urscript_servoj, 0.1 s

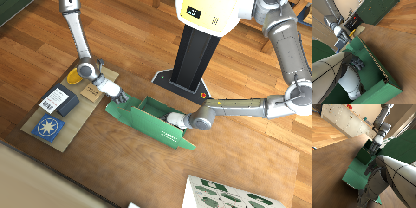R joints 79 61 -129 96 10 27 46, 543 -219 39, 0 13 -99, 1 99 13, 30, tips 14 17 123, 17 79 123, 6 47 81, -11 44 72. L joints 72 51 -109 111 55 -14 1, 542 82 18, 14 -2 -99, 0 100 -2, 79, tips 11 -3 133, 23 -99 135, 7 -97 135, -11 -98 131. Torso joints 751. Base. Camera 951 109 989, -45 -14 -88, -45 89 9
servoj([1.3869, 1.0654, -2.2557, 1.6753, 0.1767, 0.4734, 0.8044]) # right
rq_move(181) # right
set_thumb([0.014, 0.017, 0.123]) # right
set_index([0.017, 0.079, 0.123]) # right
set_middle([0.006, 0.047, 0.081]) # right
set_ring([-0.011, 0.044, 0.072]) # right
servoj([1.2613, 0.8852, -1.9047, 1.9389, 0.9619, -0.2431, 0.0145]) # left
rq_move(60) # left
set_thumb([0.011, -0.003, 0.133]) # left
set_index([0.023, -0.099, 0.135]) # left
set_middle([0.007, -0.097, 0.135]) # left
set_ring([-0.011, -0.098, 0.131]) # left
set_torso([0.751])
set_base([0.000, 0.000, 0.0000])

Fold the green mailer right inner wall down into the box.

servoj([1.4102, 1.0590, -2.2579, 1.6924, 0.1749, 0.4729, 0.8242]) # right
rq_move(222) # right
set_thumb([0.018, 0.039, 0.118]) # right
servoj([1.2483, 0.8754, -1.9083, 1.9229, 0.9542, -0.2570, 0.0161]) # left
rq_move(69) # left
set_thumb([0.011, -0.007, 0.134]) # left
set_index([0.024, -0.099, 0.135]) # left
set_ring([-0.011, -0.099, 0.131]) # left
set_torso([0.750])
set_base([0.000, 0.000, -0.0001])
